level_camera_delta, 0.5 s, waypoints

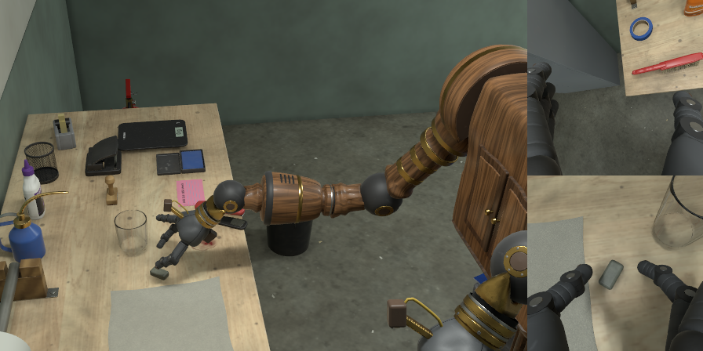R -226 1037 1192, -71 71 -2, -8 -4 100, 50, tips 0 -35 145, 23 103 129, 0 33 147, -23 103 129. L 147 629 430, -57 76 -32, 0 39 92, 126, tips 0 76 145, 23 -74 147, 0 -74 147, -23 -74 147. Camera 1105, 1 56 83, 100 -2 0

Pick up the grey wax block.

R497532498500501501501t500500500i500500500m500500499r500500500 L500500500
